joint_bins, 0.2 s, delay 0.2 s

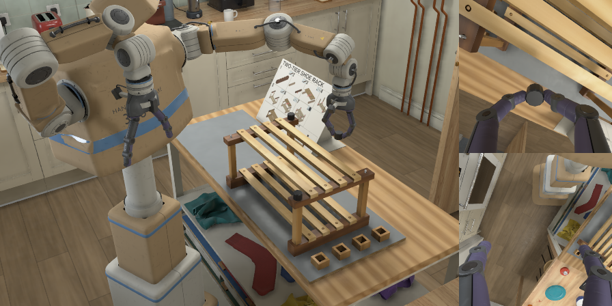R joints 144 28 -99 117 -84 50 88, 285 -199 526, 0 0 -100, 0 100 0, 126, tips 0 -74 146, 0 74 147. L joints 100 34 -122 43 -78 25 104, 481 468 285, 0 0 -100, -100 -8 0, 20, tips 0 18 145, 0 -19 146. Torso joints 750. Base. Camera 1075 -946 1161, -51 68 -53, 82 57 -5

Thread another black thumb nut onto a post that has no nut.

128 128 128 128 128 128 128 255 128 128 128 128 128 128 128 127 128 127 128 129 128 10 128 128 128 128 128 128 128 153 116 127
